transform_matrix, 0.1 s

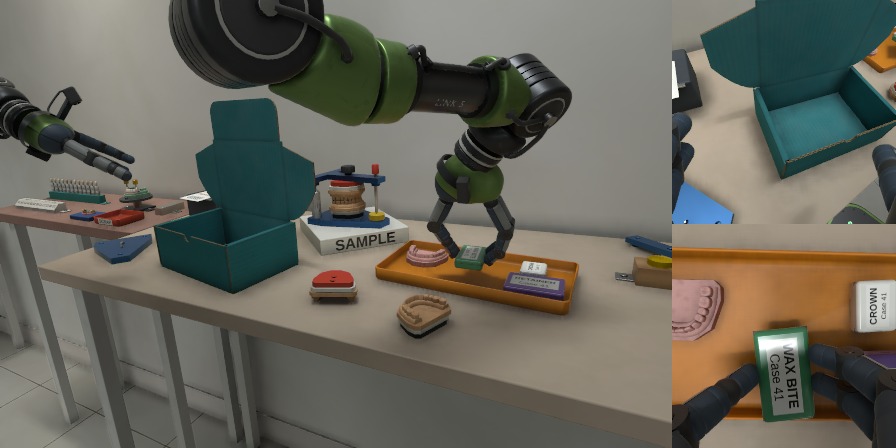R 398 -495 54, 21 -10 -97, -29 -96 3, 34, tips 0 -26 145, 12 26 147, -12 26 146. L 441 87 189, 46 -68 -57, -83 -56 0, 126, tips 0 75 145, 12 -74 147, -12 -74 147. Base. Camera -229 -404 287, 94 17 -29, 16 -99 -6
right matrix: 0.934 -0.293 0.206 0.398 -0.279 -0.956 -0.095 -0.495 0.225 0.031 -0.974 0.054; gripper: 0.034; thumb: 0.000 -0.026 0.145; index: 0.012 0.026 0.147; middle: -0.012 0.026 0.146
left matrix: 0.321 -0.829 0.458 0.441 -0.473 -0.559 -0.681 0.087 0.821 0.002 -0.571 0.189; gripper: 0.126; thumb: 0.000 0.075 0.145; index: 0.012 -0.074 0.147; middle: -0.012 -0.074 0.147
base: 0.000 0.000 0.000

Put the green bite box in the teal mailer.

right matrix: 0.935 -0.288 0.207 0.397 -0.274 -0.957 -0.094 -0.487 0.225 0.031 -0.974 0.070; gripper: 0.020; thumb: 0.000 -0.016 0.143; index: 0.012 0.017 0.145; middle: -0.012 0.018 0.144
left matrix: 0.320 -0.829 0.459 0.441 -0.472 -0.559 -0.682 0.087 0.822 0.001 -0.570 0.189
